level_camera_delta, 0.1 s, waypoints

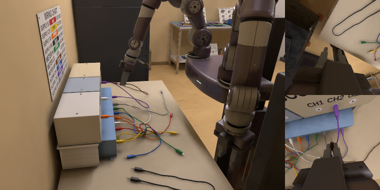R -99 462 1140, -31 95 -4, -16 -1 99, 11. L 266 458 538, 7 98 19, -55 -12 82, 32. Base. Camera 1415, 1 43 90, 100 -1 0

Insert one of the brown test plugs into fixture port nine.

R489557491499508500489 L500500500500501501500 B500500500
